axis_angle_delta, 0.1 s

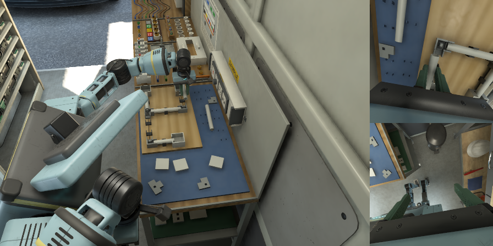R 331 -278 339, 0 0 -100, 0 -100 0, 110. L 569 530 96, 3 1 -100, -100 -2 -3, 19. Base. Camera 417 -559 1009, 10 69 -72, 99 -13 1

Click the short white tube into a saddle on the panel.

right position: 0.0 0.0 0.0
left position: -0.9 -0.4 -0.7; rotation: -0.14 0.97 -0.17 1.6; gripper: 1.0
base: 0.0 0.0 0.0
